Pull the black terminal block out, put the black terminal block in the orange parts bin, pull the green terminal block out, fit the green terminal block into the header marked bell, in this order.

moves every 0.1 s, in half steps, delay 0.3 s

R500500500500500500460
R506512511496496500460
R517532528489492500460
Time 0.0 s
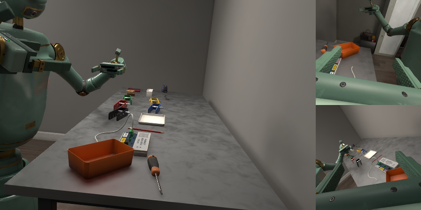C513 R438511408550507586581530450110e355551379 L441532544488507401401501512110e394568625

R527550545481488499500
R536566555477484499500
R538574561475482499500 L497498501
R539576563472482500460
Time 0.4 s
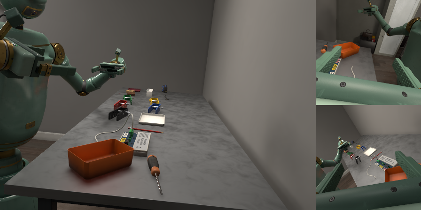C513 R442517413546513588584526452110e358551379 L441532544488507401401501512110e394568625

R541576564472484500461
R542576562473484498500e556508520
R543576560473482498500e559510524
R540576561472482500500e561504526 L500500500
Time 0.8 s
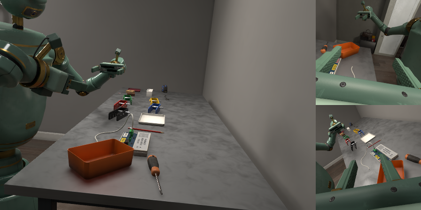C513 R449531425535528589589518459035e364550380 L441532544488507401401501512110e394568625

R540576561472484500500
R541574564472482500500
R542572562472482500500
R543572565471482497500
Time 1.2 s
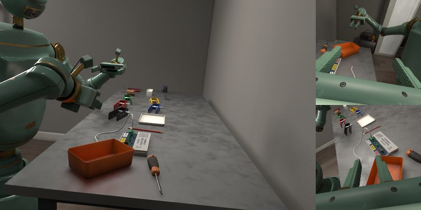C513 R459550440522547585595509470031e380552387 L441532544488507401401501512110e394568625

R542570566473484498500
R544566569472484500500
R541560570472484500500
R538552571473484498500
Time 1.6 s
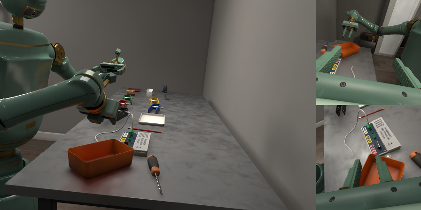C513 R467563452513562578598504481031e390551393 L441532544488507401401501512110e394568625

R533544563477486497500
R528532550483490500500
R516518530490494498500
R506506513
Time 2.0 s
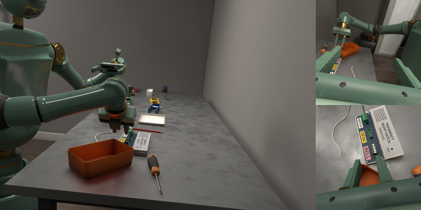C513 R476577468503577564600501494031e407548408 L441532544488507401401501512110e394568625

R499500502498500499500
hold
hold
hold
